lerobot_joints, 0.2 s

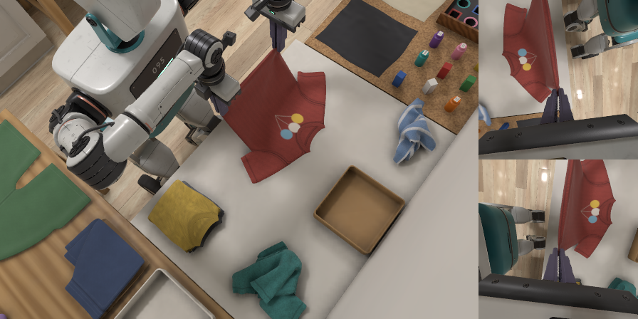R joints 129 14 -94 101 -51 88 3, 327 4 179, -1 0 -100, 99 -14 -1, 4. L joints 138 55 -109 114 -57 99 -41, 361 247 180, 0 0 -100, -99 13 0, 5. Torso joints 218. Base. Camera 692 -330 1065, -26 25 -93, 85 52 -10
{"right_j1.pos": 129.2, "right_j2.pos": 13.7, "right_j3.pos": -94.5, "right_j4.pos": 101.1, "right_j5.pos": -51.4, "right_j6.pos": 88.1, "right_j7.pos": 3.5, "right_grip.pos": 3, "left_j1.pos": 137.8, "left_j2.pos": 54.9, "left_j3.pos": -109.1, "left_j4.pos": 113.7, "left_j5.pos": -57.4, "left_j6.pos": 98.8, "left_j7.pos": -40.7, "left_grip.pos": 4, "t1.pos": 218.5, "forward.pos": 0.0, "left.pos": 0.0, "turn_left.pos": 0.0}

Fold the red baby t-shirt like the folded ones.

{"right_j1.pos": 131.7, "right_j2.pos": 14.9, "right_j3.pos": -93.6, "right_j4.pos": 99.2, "right_j5.pos": -48.7, "right_j6.pos": 91.2, "right_j7.pos": 1.6, "right_grip.pos": 5, "left_j1.pos": 139.4, "left_j2.pos": 52.2, "left_j3.pos": -107.2, "left_j4.pos": 110.6, "left_j5.pos": -54.4, "left_j6.pos": 101.2, "left_j7.pos": -40.1, "left_grip.pos": 5, "t1.pos": 218.6, "forward.pos": -0.1, "left.pos": 0.0, "turn_left.pos": 0.0}
